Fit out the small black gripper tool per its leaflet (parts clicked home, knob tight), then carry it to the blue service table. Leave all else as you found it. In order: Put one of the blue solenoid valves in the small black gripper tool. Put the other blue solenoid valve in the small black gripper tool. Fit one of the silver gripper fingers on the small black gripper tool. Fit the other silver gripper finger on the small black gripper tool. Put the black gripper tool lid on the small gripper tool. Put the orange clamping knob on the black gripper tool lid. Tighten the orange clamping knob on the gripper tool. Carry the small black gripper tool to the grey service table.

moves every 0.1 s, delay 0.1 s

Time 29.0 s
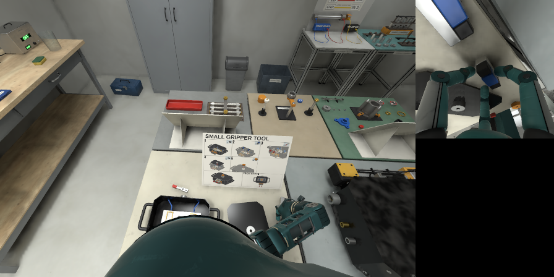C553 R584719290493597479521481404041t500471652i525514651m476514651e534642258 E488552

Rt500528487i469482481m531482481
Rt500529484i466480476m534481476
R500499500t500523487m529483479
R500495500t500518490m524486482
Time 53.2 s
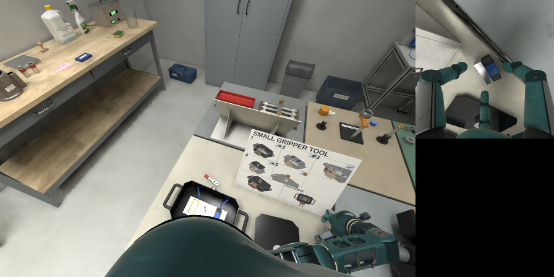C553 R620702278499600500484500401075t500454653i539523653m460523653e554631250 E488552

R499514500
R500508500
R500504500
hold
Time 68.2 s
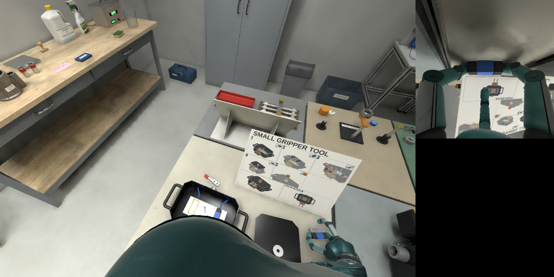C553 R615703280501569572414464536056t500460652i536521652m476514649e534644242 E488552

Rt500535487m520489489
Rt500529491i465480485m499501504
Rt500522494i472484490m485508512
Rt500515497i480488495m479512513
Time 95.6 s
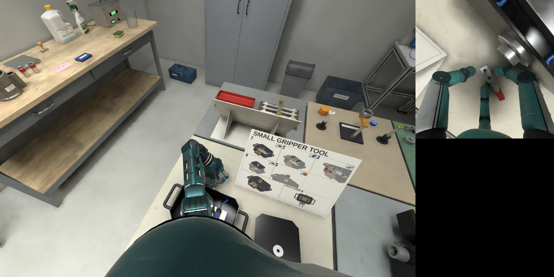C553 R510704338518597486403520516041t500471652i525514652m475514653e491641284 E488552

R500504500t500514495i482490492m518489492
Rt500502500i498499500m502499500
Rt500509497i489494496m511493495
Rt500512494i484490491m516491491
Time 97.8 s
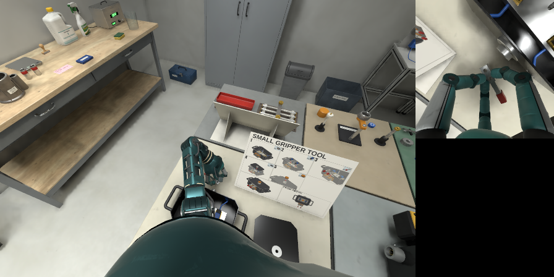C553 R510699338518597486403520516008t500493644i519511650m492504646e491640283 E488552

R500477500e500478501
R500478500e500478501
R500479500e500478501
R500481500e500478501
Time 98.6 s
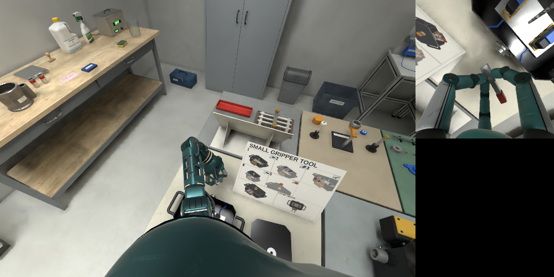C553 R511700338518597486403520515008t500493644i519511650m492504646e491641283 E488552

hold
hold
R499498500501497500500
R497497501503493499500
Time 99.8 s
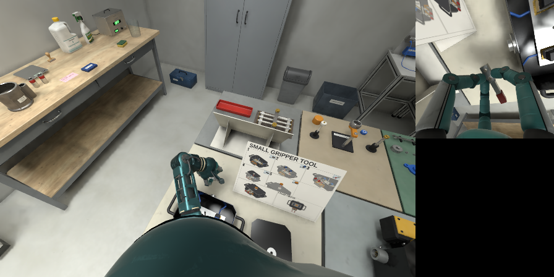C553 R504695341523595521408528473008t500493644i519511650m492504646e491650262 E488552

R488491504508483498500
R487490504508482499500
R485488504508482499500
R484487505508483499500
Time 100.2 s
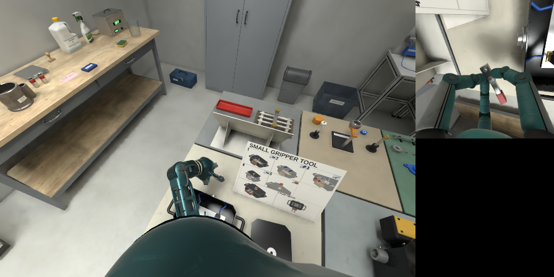C553 R499691343519592535417533456008t500493644i519511650m492504646e493652253 E488552

R483487506508483499500
R482486506508482499500
R479485506507482498500
R478484507507482499500
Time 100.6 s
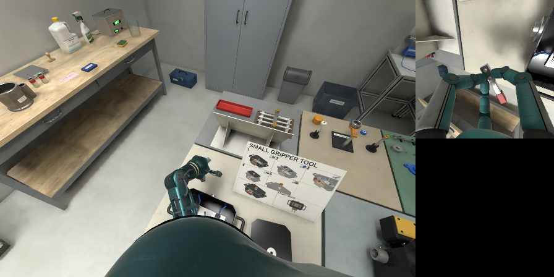C553 R491685346510587548431541440008t500493644i519511650m492504646e494653247 E488552

R477483508507482499500
R477483508506482499500
R476484508506481499500
R476484508506482499500
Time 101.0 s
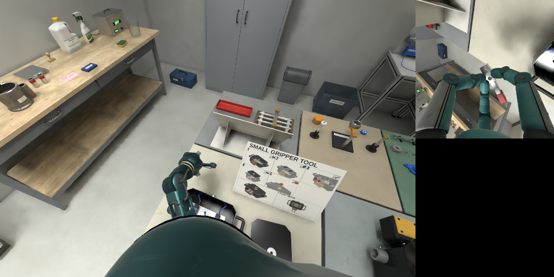C553 R481677350498582557450548428008t500493644i519511650m492504646e495653244 E488552

R480487507505485499500
R485490505504488499500
R491493503503492500500
R494496502502496500500
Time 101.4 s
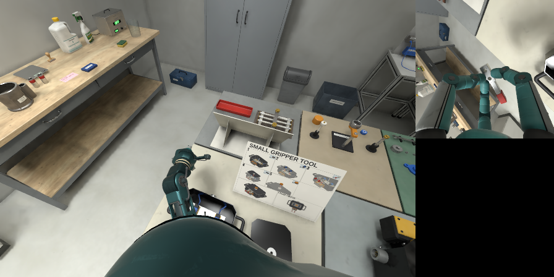C553 R474673352489579560464553423008t500493644i519511650m492504646e495653244 E488552

hold
R499499500500499500500
hold
hold
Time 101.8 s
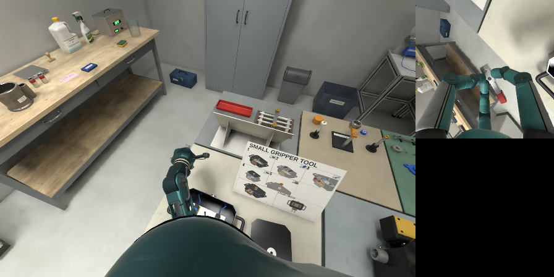C553 R473672353488579561465554423008t500493644i519511650m492504646e495653244 E488552

B500500499
B500500490
B500500474
R501500500 B500500456
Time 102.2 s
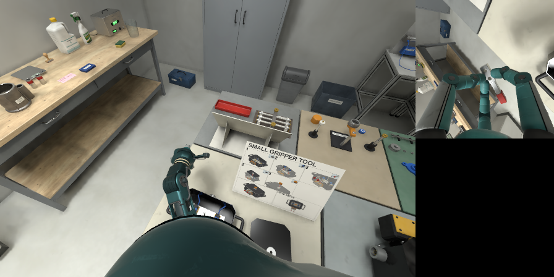C553 R473672353488579561465554423008t500493644i519511650m492504646e496653244 E488552

R502500500 B500500442
B500500436
B500500437
R501500500 B500500445
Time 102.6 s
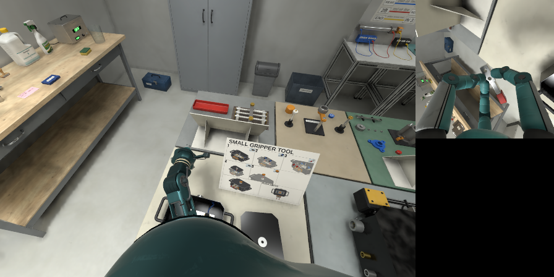C553 R473672353488579560465554423008t500493644i519511650m492504646e495653244 E488552

R500500500 B500500458
R499500500 B500500476
R498500500 B497500496
R498500500 B488500513
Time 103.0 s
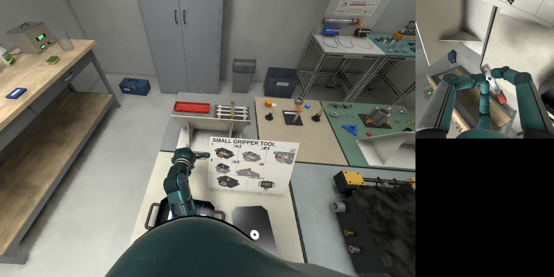C553 R473673353487579560465554423008t500493644i519511650m492504646e495653243 E488552

B474499527
R499497496 B461499539
B450498548
B441497556
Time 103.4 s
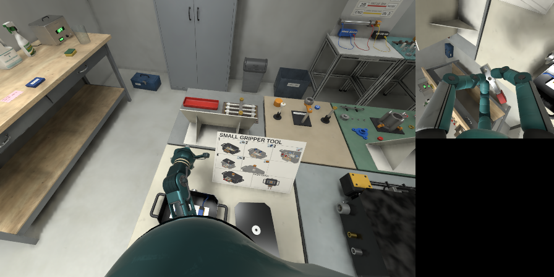C553 R473673352488579560465554423008t500493644i519511650m492504646e496653247 E488552

B436496561
R500500499 B435496561
B437497559
B442497554
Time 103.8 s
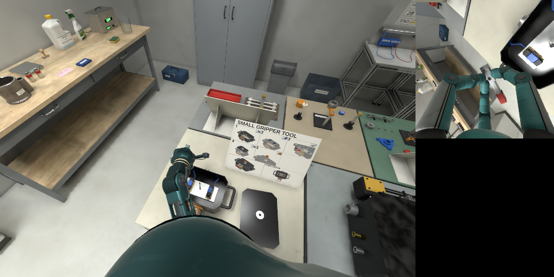C553 R472672353488579561465554423008t500493644i519511650m492504646e495653247 E488552

B450498548
R501501502 B461498537
R501501503 B474499525
B487499511
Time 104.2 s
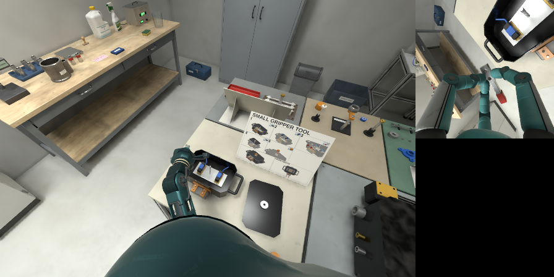C553 R472672353488578561465554423008t500493644i519511650m492504646e495653246 E488552

R501502505
hold
hold
hold
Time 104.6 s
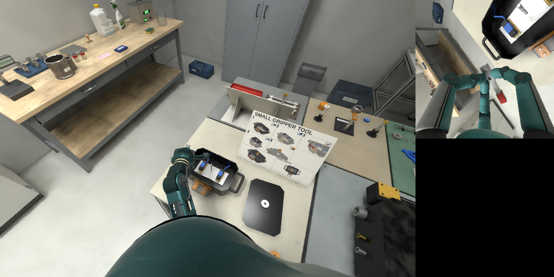C553 R473673352488579560465554423008t500493644i519511650m492504646e495653243 E488552

hold
hold
hold
hold
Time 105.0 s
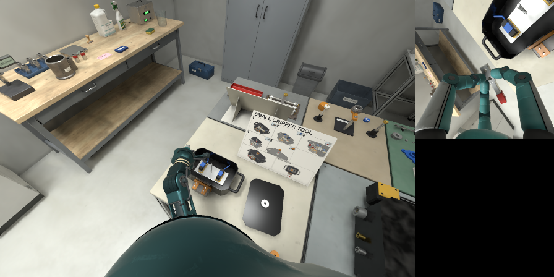C553 R473672353488579561465554423008t500493644i519511650m492504646e495653244 E488552

hold
hold
R501503496498499498500
R503508493496498495500
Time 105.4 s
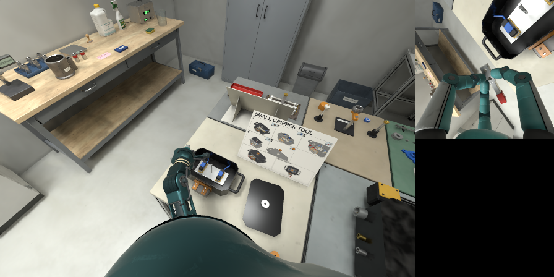C553 R473673352488579560466553422008t500493644i519511650m492504646e495653244 E488552

R505519490493496492500
R506528488490494490500
R508533487488494490500
R509533487488494490500
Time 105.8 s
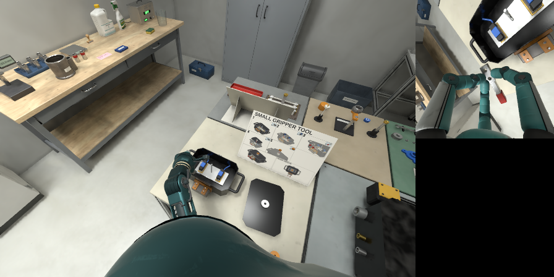C553 R476683347495588548479546414008t500493644i519511650m492504646e496653243 E488552

R509533487488494490500
R508531488487494491500
R508529489487494491500
R508528489488494491500
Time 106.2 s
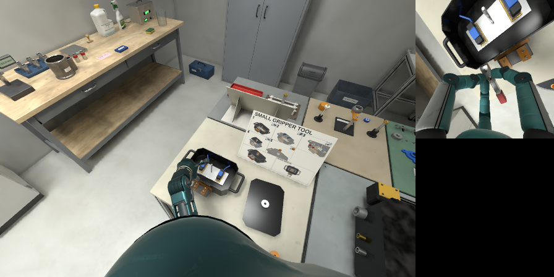C553 R479697342504595531492531405008t500493644i519511650m492504646e495653244 E488552

R506524490490495493500
R504518492492496495500
R503513494495498496500
R502509497498499498500
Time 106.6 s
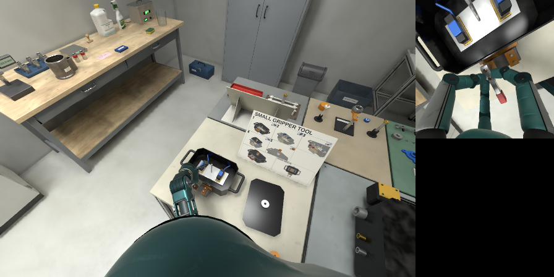C553 R482706337511597520500520402008t500493644i519511650m492504646e495653246 E488552

R500505499
hold
hold
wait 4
R500502498501500499500
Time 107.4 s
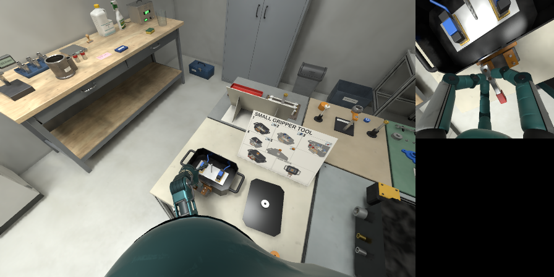C553 R482707337511597520500520402008t500493644i519511650m492504646e495653246 E488552

R501504496503500498500
R501506497503500499500
R500506499
R500506500
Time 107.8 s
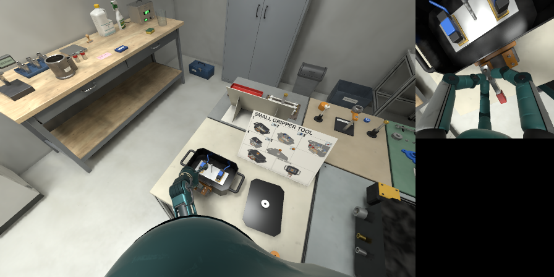C553 R482709337512597523500523403008t500493644i519511650m492504646e496653244 E488552

R500505500
R500503500
hold
hold
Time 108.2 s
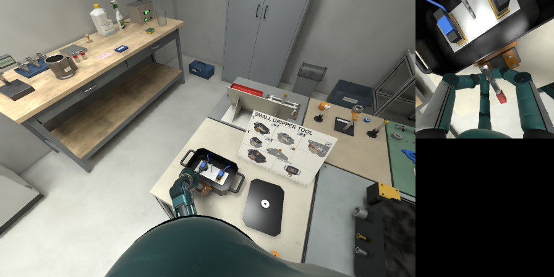C553 R482711336513597523500523403008t500493644i519511650m492504646e496653243 E488552

R500502500
R500505500
R500506500
R500506500
R500506500
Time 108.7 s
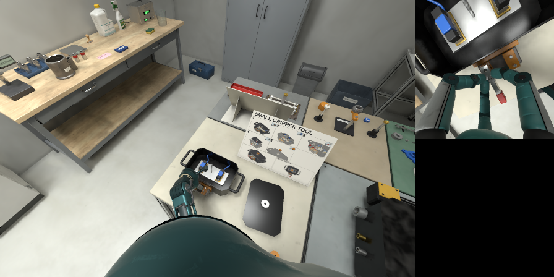C553 R482712337512596523500523403008t500494644i519511650m492504646e496653244 E488552

R500507499
R500508499
hold
R501508500
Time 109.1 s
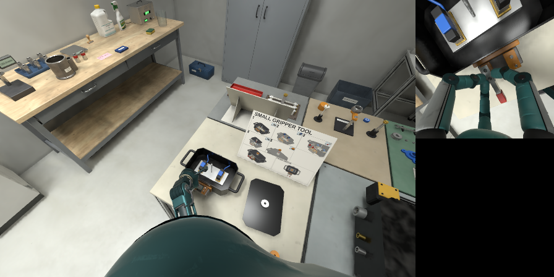C553 R482713337513596524501524403008t500494644i519511650m492504646e495653245 E488552

hold
hold
R501506500
R501504500
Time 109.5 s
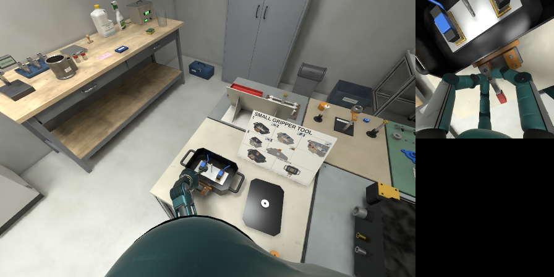C553 R482713337513596524501524403008t500494644i519511650m493504646e495653245 E488552

R501501500
R501499500
R501498500
hold
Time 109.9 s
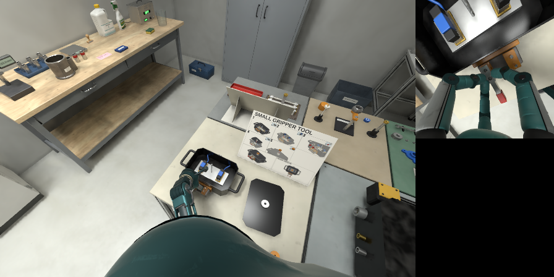C553 R482713336512597523500523403008t500494644i519511650m492504646e496653243 E488552

hold
Rt500508494i468481477m520489483
R501500500t500498501i480488490m508496495
Rt500486507i496498500m492505504
R501500499t500481508i503501502m486508506
R501501499t500480508i503502502m484509506
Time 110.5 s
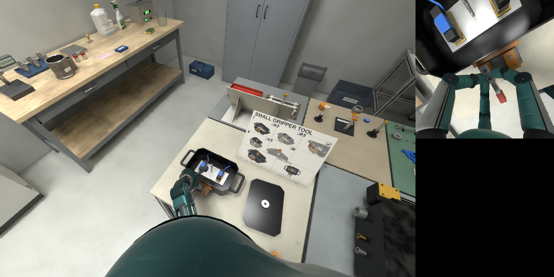C553 R482712337513596523500523403015t500487648i519511651m490506648e496653244 E488552

Rt500490503i503502502m486508505
Rt500498501i502501501m495503502
R500500500m501500500
hold
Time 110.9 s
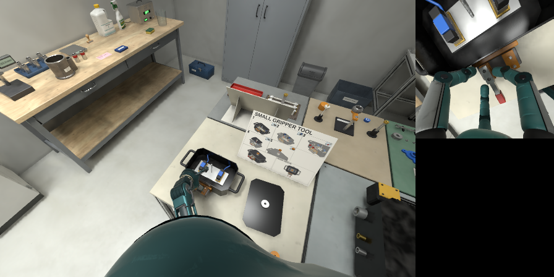C553 R483713336512597523500523403037t500473653i522513653m475514654e496653243 E488552

hold
R500496499500503503500
R501492498500506506500
R502492496499509509500
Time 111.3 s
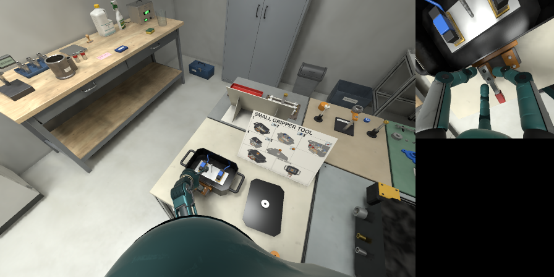C553 R482712336510597523497523403035t500474653i522513653m478513653e496653243 E488552

R503493495499512512500
R504494495499514513500
R505496494499515513500
R505497494499515513500
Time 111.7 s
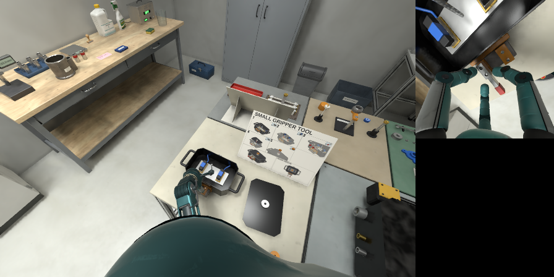C553 R484709334498598521476520405035t500474653i522513653m478513653e497653241 E488552

R506497494500515513500
R507497493500515512500
R508497493499515512500t500498499i501501499m499501499
R510497492499515512500t500496499i503502499m497502499
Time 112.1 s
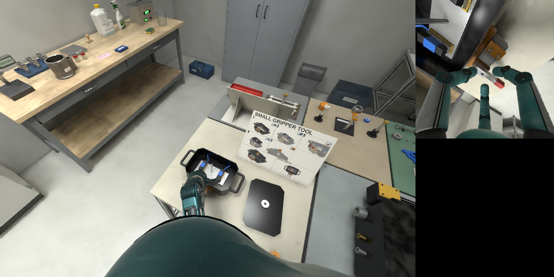C553 R486708331484596523453513413035t500474653i522513653m478513653e497653237 E488552

R511497492499515511500m497502500
R511497491499516510500t500498500i502501500
R512497490499516510500
R514498489499517510500
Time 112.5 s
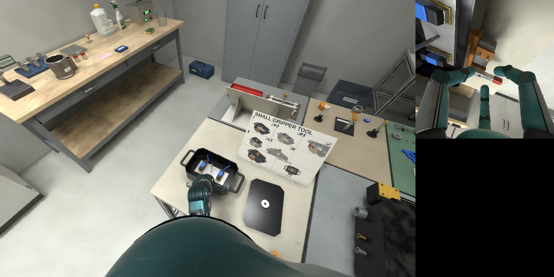C553 R490706328474593527433502426042t500471652i525514652m475514653e497653233 E488552

R515499488499517510500
R516500487498517509500
R516500485497517508500
R517501484497518507500
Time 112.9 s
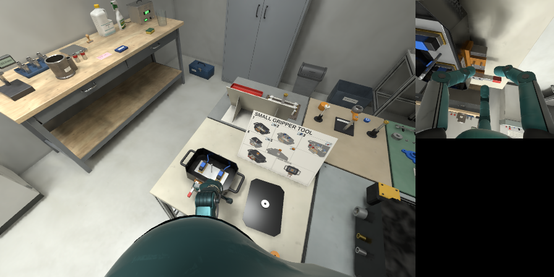C553 R496706322468589532417490445042t500471652i525515652m475514653e496652228 E488552

R518502483496518507500
R519503482495518506500
R518504481495517506500
R518505480494517505500
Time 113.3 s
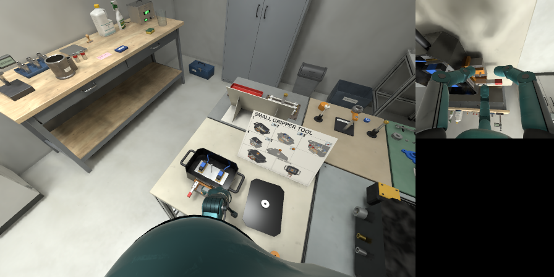C553 R504706315468588536407479469042t500471652i525515652m475514653e493651224 E488552

R517505479493518505500
R517506479493518504500
R516507479493517504500
R515507480492517504500
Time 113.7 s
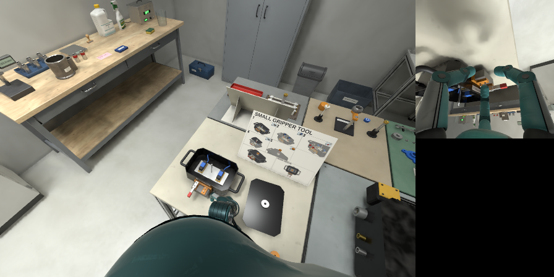C553 R511709306471589536405470495042t500471652i525515652m475514653e490651222 E488552

R515507480491517504500
R514507481491517503500
R513508482491517503500
R512507482491517503500
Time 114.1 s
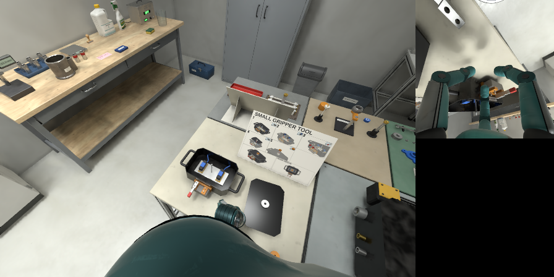C553 R517712298474591532409466523042t500471652i525515652m475514653e489651223 E488552

R512506483491517503500
R511506484491517503500
R511506485491517503500
R510506486491517503500
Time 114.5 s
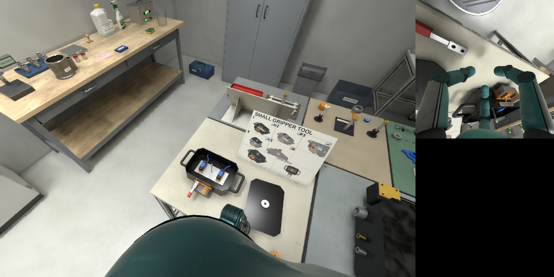C553 R522715290476594526420466549042t500471652i525515652m475514653e489652227 E488552

R510505486491517503500
R510504487491518502500
R510504489491518502500
R510504489491517502500
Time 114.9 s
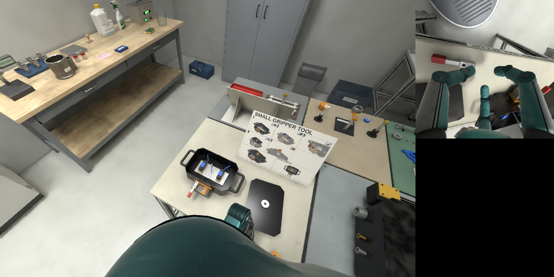C553 R526717284479596520437471572042t500471652i525515652m475514653e490652231 E488552

R510504490492516501500
R508504493493514501500
R506504495494511500500
R504505497496507500500
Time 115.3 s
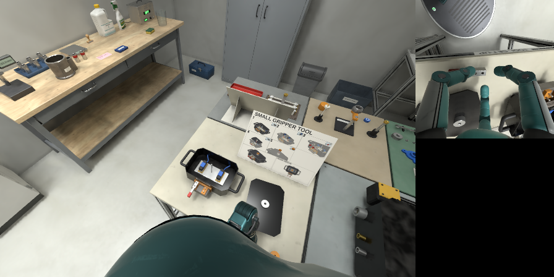C553 R530719280481597514457479588042t500471652i525515652m475514653e493653236 E488552

R502504498498504500500
R501503499
hold
R500500500
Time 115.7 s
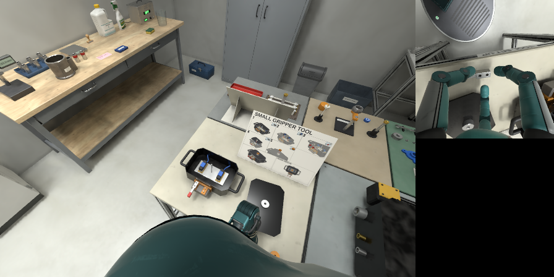C553 R531720280482597513460481590042t500471652i525515652m475514653e494653237 E488552

hold
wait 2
R500502502500501500500
R501504503500502500500
R501506504500502500500
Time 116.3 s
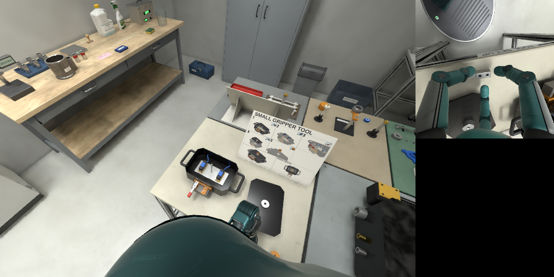C553 R531721280482597513461481590042t500471652i525515652m475514653e494653237 E488552

R501509504
R501511503500501500500
R501512501
R500509500
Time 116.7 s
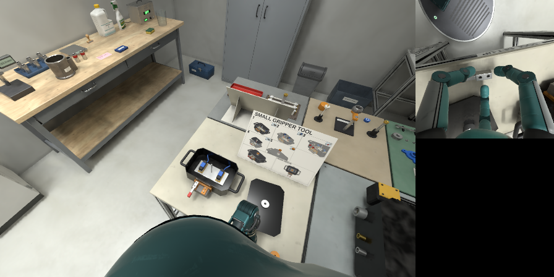C553 R531725281482597513462481591042t500471652i525515652m475514653e495653239 E488552

R500507499t500502500i498499500m503498500
R500505500t500504500i496498500m504498500
R500504500t500504500
Rt500507497i490494496m511494495
